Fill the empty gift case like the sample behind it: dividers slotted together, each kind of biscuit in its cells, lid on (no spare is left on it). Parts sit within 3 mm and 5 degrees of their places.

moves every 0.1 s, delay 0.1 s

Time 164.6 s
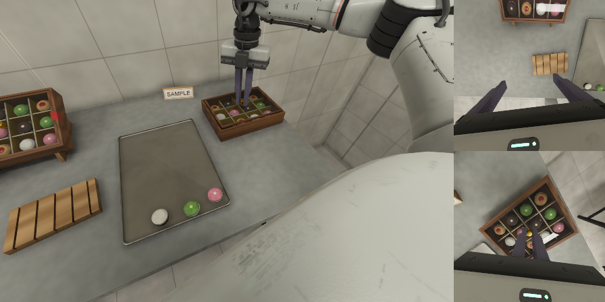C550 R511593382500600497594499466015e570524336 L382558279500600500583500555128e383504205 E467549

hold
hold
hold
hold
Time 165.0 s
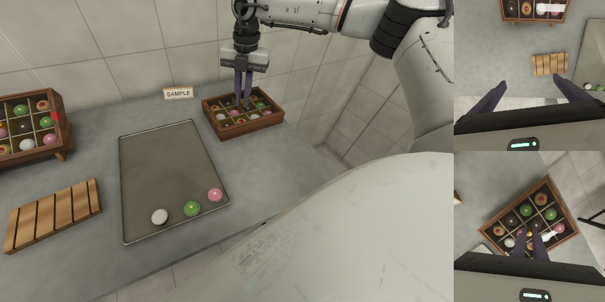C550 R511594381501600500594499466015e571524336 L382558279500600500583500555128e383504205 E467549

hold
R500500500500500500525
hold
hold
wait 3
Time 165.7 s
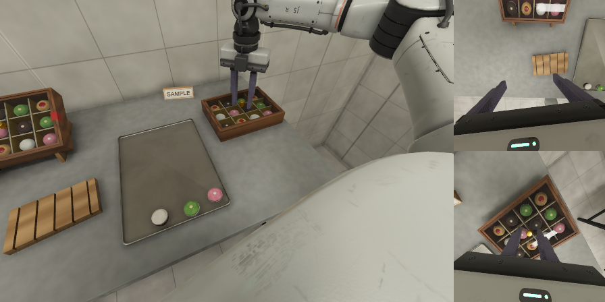C550 R511594381501600500594499466040e571524336 L382558279500600500583500555128e383504205 E467549

R500498500
R500494500
R501485498
R502476495
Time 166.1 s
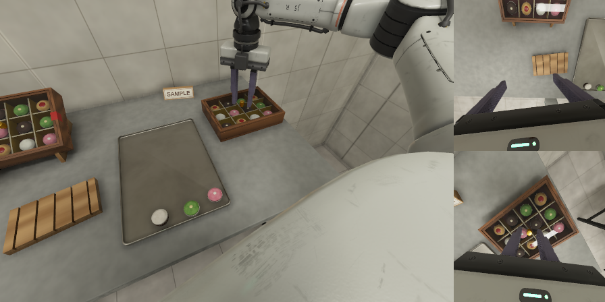C550 R511592381501600500594499466040e571524336 L382558279500600500583500555128e383504205 E467549

R504468488500500500530
R506462480e513484492
R509462473e517484490
R510465471
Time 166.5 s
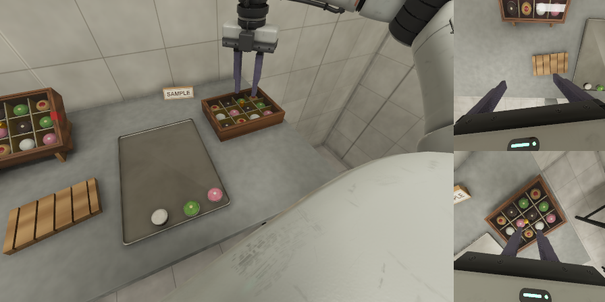C550 R514577375500600500594500466050e574519334 L382558279500600500583500555128e383504205 E467549

R509473475
R506482483
R503491490
hold
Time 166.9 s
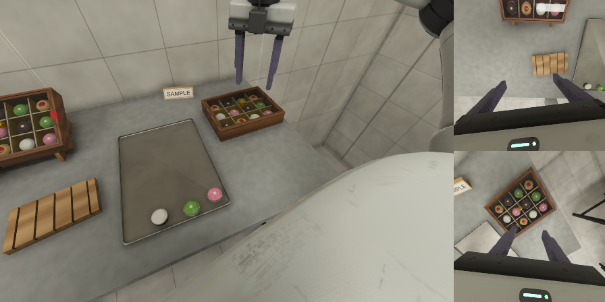C550 R517566365500600500594500466070e581515330 L382558279500600500583500555128e383504205 E467549

hold
hold
R500500500
hold
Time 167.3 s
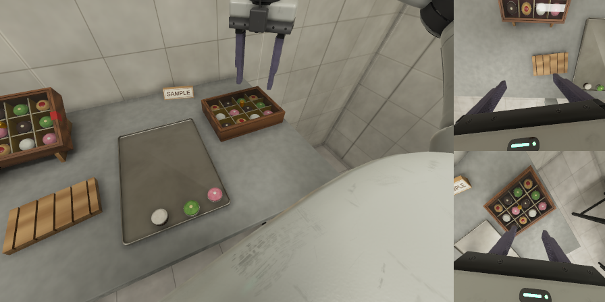C550 R517566365500600500594499466070e581515330 L382558279500600500583500555128e383504205 E467549

hold
hold
hold
hold
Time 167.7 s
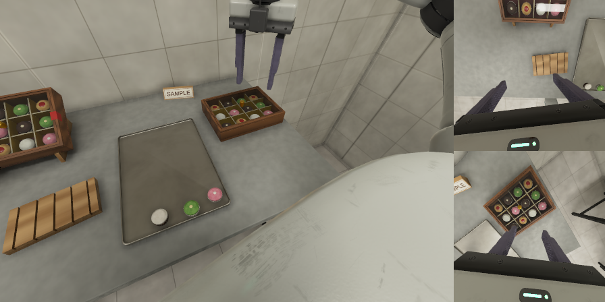C550 R517566365500600500594499466070e581515330 L382558279500600500583500555128e383504205 E467549

hold
hold
hold
hold
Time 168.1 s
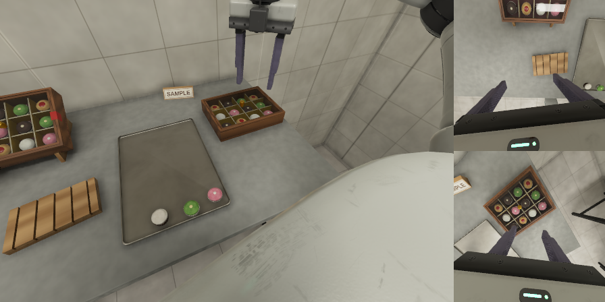C550 R517566365500600500594499466070e581515330 L382558279500600500583500555128e383504205 E467549

done
